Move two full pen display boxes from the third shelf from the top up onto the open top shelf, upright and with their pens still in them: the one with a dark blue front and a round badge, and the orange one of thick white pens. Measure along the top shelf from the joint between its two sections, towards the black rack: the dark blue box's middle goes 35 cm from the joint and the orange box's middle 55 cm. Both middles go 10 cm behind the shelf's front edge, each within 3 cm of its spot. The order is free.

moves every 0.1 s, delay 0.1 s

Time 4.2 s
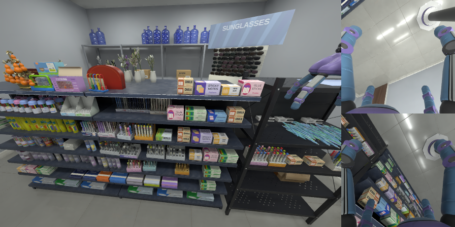C525 R648540358500600500401500484196t500390679i609500679m500609679r391500679 L349502285500600500599500516195t500610679i610500679m500390679r390500679

hold
Lt500502499i502500499m500498499r498500499
Lt500510494i510500495m500490495r490500495
Lt500519488i520500489m500480489r480500489
Lt500523483i524500485m500476485r476500485
Lt500517486i520500487m500480487r480500487
Lt500510491
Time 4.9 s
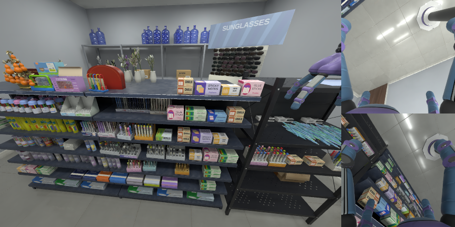C525 R648540358500600500401500484196t500390679i609500679m500609679r391500679 L349502285500600500599500516195t500631665i630500667m500370667r370500667

Lt500503496
Lt500501499
hold
L500504504500499498500
L501510509501498495500
L502518517502495490500
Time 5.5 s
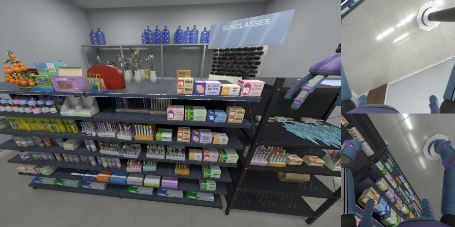C525 R648540358500600500401500484196t500390679i609500679m500609679r391500679 L349503286501600500599499517195t500637659i638500662m500362662r362500662

L504524524503493486500
L506530531502491482500
L509535536502488479500
L511539539502487478500
L513540540501486478500
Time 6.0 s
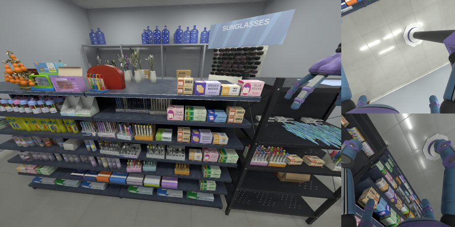C525 R648540358500600500401500484196t500390679i609500679m500609679r391500679 L353516299528596505591472531195t500637659i638500662m500362662r362500662

L514540540501486478500
L515541540501486478500
L516542539501486478500
L517543538500486477500
L518543537501486477500
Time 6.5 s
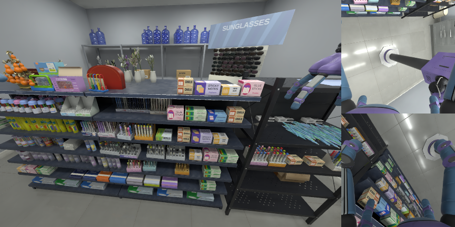C525 R648540358500600500401500484196t500390679i609500679m500609679r391500679 L362538321561578516562440551195t500637659i638500662m500362662r362500662

L519543535501486478500
L519541533501486478500
L518540532502486478500
L517539530502485478500
L517537527502484479500
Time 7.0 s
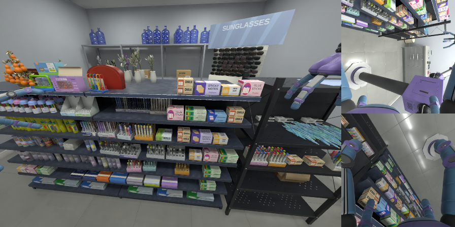C525 R648540358500600500401500484196t500390679i609500679m500609679r391500679 L372559340581547533519424562195t500637659i638500662m500362662r362500662

L516534526502484479500
L515533525502484479500
L514532523501483480500
L513531521500482480500
L511529520500482481500
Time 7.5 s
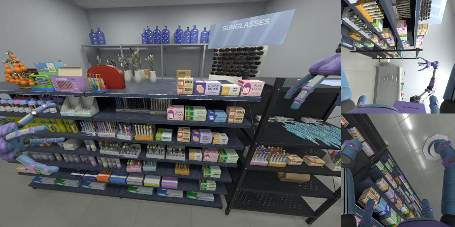C525 R648541358500600500401500484196t500390679i609500679m500609679r391500679 L381576354581514557471425559195t500637659i638500662m500362662r362500662

L510528520499483482500
L510528518498482482500
L510528516497481482500
L510529515496481483500
L510528513495482484500
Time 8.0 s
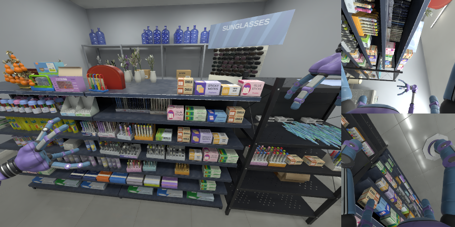C525 R648540358500600500401500484196t500390679i609500679m500609679r391500679 L385591365559492580430444546195t500637659i638500662m500362662r362500662

L509526512494482484500
L510526511493483484500
L511525510492484485500
L512523510491485486500
L513523509490486486500
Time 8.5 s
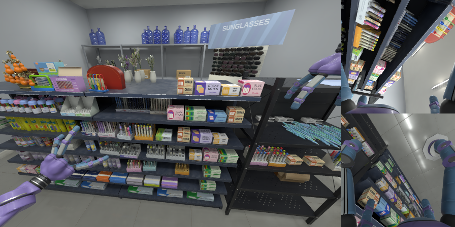C525 R648540358500600500401500484196t500390679i609500679m500609679r391500679 L389605371528488595406474524195t500637659i638500662m500362662r362500662

L514522510489488486500
L514522511489489486500
L516521512488491487500
L518521514487492487500
L519521516487493486500
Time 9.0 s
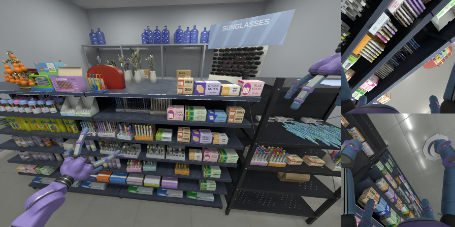C525 R648540358500600500401500484196t500390679i609500679m500609679r391500679 L395618377505503600400503505195t500637659i638500662m500362662r362500662

L521522519487494486500
L524522523486495486500
L528522527485496486500
L533524532483498485500
L537524535482498485500
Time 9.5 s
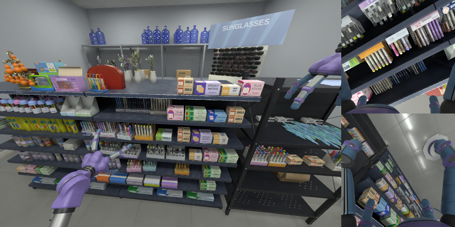C525 R648540358500600500401500484196t500390679i609500679m500609679r391500679 L408630388498527596405528490195t500637659i638500662m500362662r362500662

L540523538482498486500
L541523539482498487500
L539521537482498488500
L535519534483498491500
L530517530485497493500
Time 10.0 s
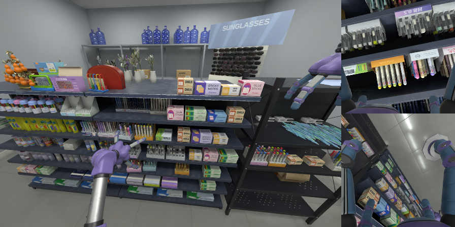C525 R648540358500600500401500484196t500390679i609500679m500609679r391500679 L429644408506556583415546475195t500637659i638500662m500362662r362500662

L524515525486496495500
L516511518489496497500
L510507512493497498500
L504504506496498499500
L501501502
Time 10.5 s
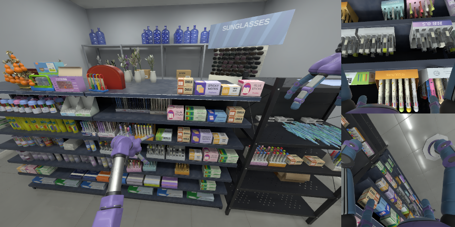C525 R648540358500600500401500484196t500390679i609500679m500609679r391500679 L440652419507572569422547459195t500637659i638500662m500362662r362500662

hold
hold
L502504507500501501500t500494505i494500503m500506503r506500503
L505508514500501502500
L506506520501499502500
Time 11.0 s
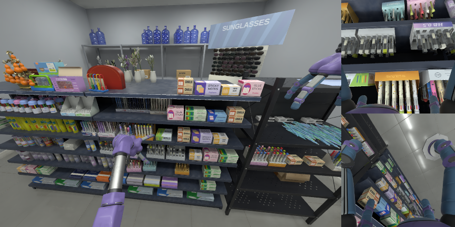C525 R648540358500600500401500484196t500390679i609500679m500609679r391500679 L441653421506573568421545458195t500636660i637500662m500363662r363500662

L506502523t500500499i499500501m500501501r501500501
L505498525500498500500t500498501i495500503m500505503r505500503
L505498524500498500500t500502498i499500500m500501500r501500500
L505498522t500499500i495500502m500505502r505500502
L504499520501499500500t500500501i501500499m500499499r499500499
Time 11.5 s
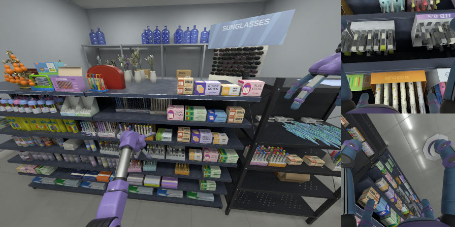C525 R648540358500600500401500484196t500390679i609500679m500609679r391500679 L444654433504573568422544456195t500631663i630500666m500370666r370500666

L503499518t500498502i497500501m500503501r503500501
L503500516t500499502i502500499m500498499r498500499
L504501515500500500500
L504501513
L502500507r500499500
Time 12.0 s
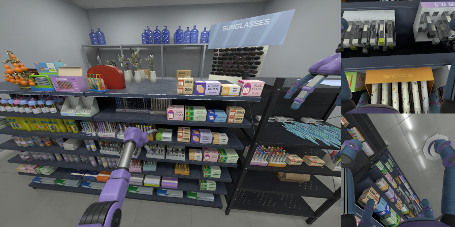C525 R648540358500600500401500484196t500390679i609500679m500609679r391500679 L446654443503573568422545456195t500630665i630500666m500370666r369501665

hold
L500500500
Lr501498501
Lt500496504i496500503m500504503r500499500
L500499501500500499500
L500499502500501497500t500497503i496500502m500504502
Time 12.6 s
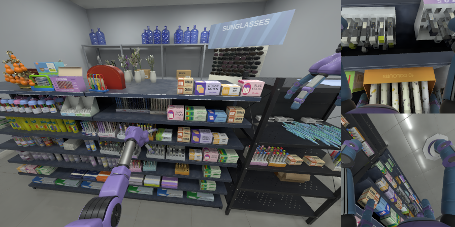C525 R648540358500600500401500484196t500390679i609500679m500609679r391500679 L446654445503573568422545456195t500628667i629500667m500371666r368500665

L499498503499501497500t500499500i496500502m500504502r502500501
L499498502499501497500i499500501m500501501r506500504
hold
L500500500500500499500i501500499
hold
